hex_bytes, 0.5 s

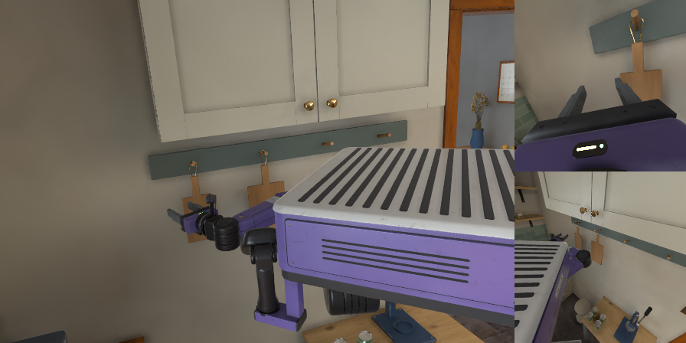R -292 411 1144, -65 -5 76, 76 -3 65, 65. Camera 1888, -2 26 97, 100 9 0

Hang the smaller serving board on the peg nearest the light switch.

92EAF88713B3ABD77968D
